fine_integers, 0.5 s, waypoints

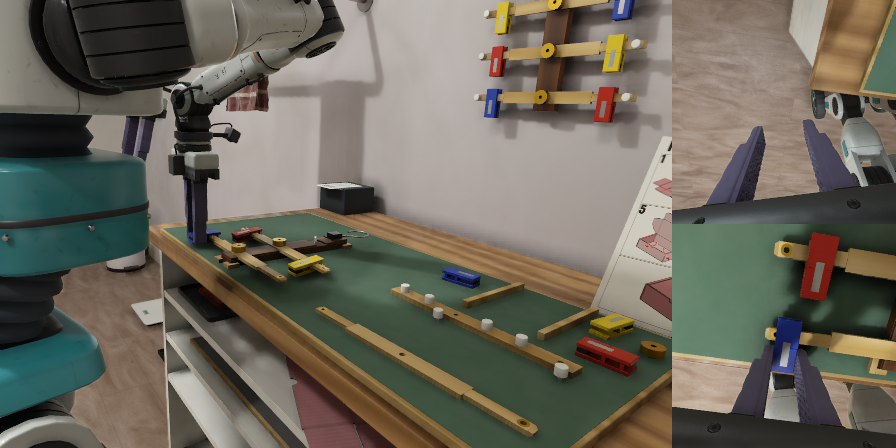R 342 102 33, 1 0 -100, -25 -97 0, 24. L 378 406 140, -24 -1 -97, 5 -100 0, 45. Base. Camera -180 -663 279, 76 61 -23, 63 -78 4
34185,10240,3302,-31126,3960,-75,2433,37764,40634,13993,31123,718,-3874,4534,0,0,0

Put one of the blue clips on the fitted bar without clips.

33700,8299,3302,-31199,3792,-3,1834,37858,40634,13980,31130,717,-3873,4534,-60,4,-1
